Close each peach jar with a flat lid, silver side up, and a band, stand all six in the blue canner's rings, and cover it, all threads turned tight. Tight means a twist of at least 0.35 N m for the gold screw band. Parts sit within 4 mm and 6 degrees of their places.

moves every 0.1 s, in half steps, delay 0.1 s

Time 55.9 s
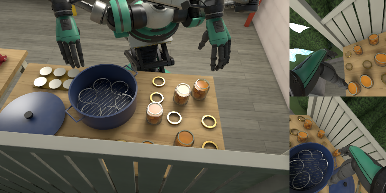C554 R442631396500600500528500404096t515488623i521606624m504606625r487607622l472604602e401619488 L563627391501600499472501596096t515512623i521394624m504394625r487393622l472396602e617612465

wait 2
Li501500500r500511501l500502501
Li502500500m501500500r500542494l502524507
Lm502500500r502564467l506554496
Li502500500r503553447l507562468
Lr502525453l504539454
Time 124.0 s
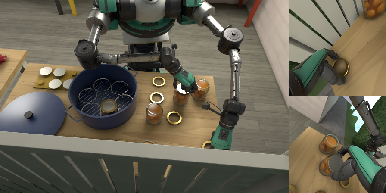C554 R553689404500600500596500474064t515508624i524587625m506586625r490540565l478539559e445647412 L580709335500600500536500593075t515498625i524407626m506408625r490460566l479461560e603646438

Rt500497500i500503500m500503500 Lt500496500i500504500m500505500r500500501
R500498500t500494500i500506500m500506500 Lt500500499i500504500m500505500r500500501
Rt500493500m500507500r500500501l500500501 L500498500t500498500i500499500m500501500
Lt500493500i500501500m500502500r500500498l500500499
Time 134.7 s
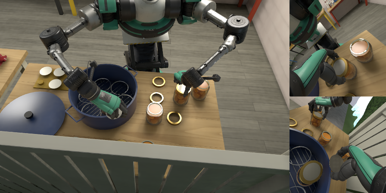C554 R480674354500600501596500472059t515509625i524583626m506583625r490541565l479540558e411641426 L553688403500600500500500400067t515495624i524412625m506412625r490457556l478459551e603631438

R601508403497542500500
R600508405497542500500 Lt501488500
R588512415496538502500
R575512428496532502500
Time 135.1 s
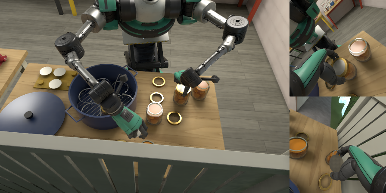C554 R500675336501600501584500446059t515509625i524583626m506583625r490541564l479540558e432640414 L553688403500600500498500400067t514495624i523412625m506412625r490457556l478459551e603631438

R552514447497524503500
R531510466499516501500
R512506484 L499504501
R503502494497502500500
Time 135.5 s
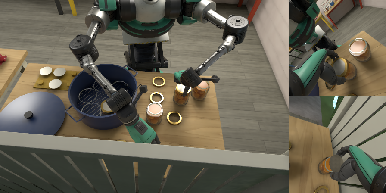C554 R508677328500600501577501436059t515509625i524583626m506583625r490541564l479540558e443639411 L553688403500600500498500400067t514495624i523412625m506412625r490457556l478459551e603631438

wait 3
R500500500
hold
Lt502488500
hold
hold
R503512500499500501500
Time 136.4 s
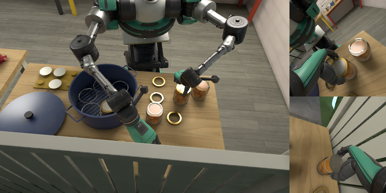C554 R508677328500600500577500437059t515509625i524583626m506583625r490541564l479540558e443639411 L553688403500600500498500400067t515495624i524412625m506412625r490457556l478459551e603631438

R504526498497500503500e500504500
R507542498496500504500e501508499
R507544496496500504500
R506540497497500503500
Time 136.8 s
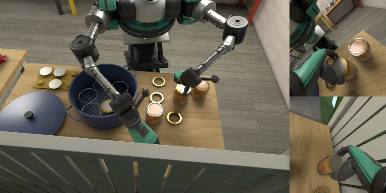C554 R509685327497600498577501437059t515509625i524583626m506583625r490541564l479540558e443641411 L553688403500600500498500400067t515495624i524412625m506412625r490457556l478459551e603631437

R501528499
R501518501
R499514501
R500512500t501502500
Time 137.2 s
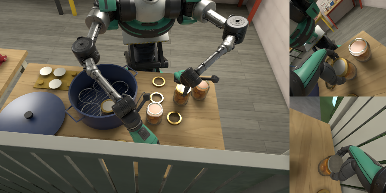C554 R510688327497600497577500437062t514508624i524584625m506584625r490541564l479540558e444642411 L553688403500600500498500400067t515495624i524412625m506413625r490457556l478459551e603631437

R500508500
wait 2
Rt501502500i500499500m500499500 Lt502479499i499509500m500510499r500500501l500500501
Rt500501500i500499500m500499500 Lt503463495i499517500m500518497
Rt500499500i500501500m500501500 Lt505452489i498523498m500523495
Rt500498500i500502500m500502500 Li498523498
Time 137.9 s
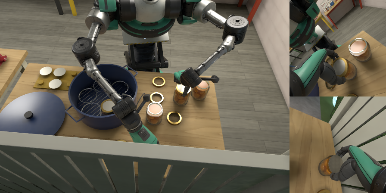C554 R510689327497600497577500436062t514507624i524584625m506584625r490541564l479540558e444643411 L553688403500600500498500400066t515494624i524413625m506413625r490457557l478459552e603631437

Rt500497500i500503500m500503500 Lt505452488i498525497m500524494r500500499l500500499
Rt500497500i500503500m500503500
Rt500493500i500508500m500508500 Lt505453488i498524497
Rt501488500i500513500m500513500r500500501l500500501 Lt504456490i498522498m500522495
